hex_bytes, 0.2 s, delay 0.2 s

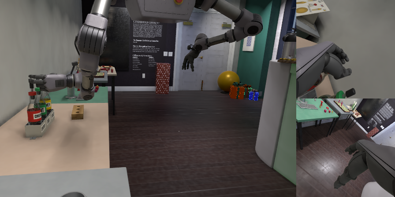R 289 148 1525, 0 100 0, -35 0 94, 96, tips 15 -12 123, 26 105 124, 5 106 125, -16 106 122, -40 102 103. L -510 156 974, -97 -2 23, 23 -1 97, 24, tips 15 -27 124, 22 -66 126, 5 -66 125, -11 -40 66, -27 -38 59. Base. Camera 1188, 1 24 97, 100 -3 0

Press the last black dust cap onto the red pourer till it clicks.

800800800800800800000800800800800800800800800800800800800800800800800800800800800800BF8800800800800800800800800800800800800800800800800800800
